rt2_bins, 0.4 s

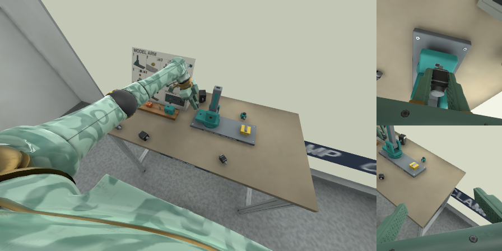R 290 -471 353, 77 40 -50, 61 -69 38, 110. L 609 167 112, 1 -44 -90, 100 0 1, 23. Base. Head 21 52. Camera 125 27 580, 57 22 -79, 36 -93 0

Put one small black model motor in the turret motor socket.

0 128 128 128 128 128 128 0 128 127 126 128 128 128 212 128 128 128 128 128
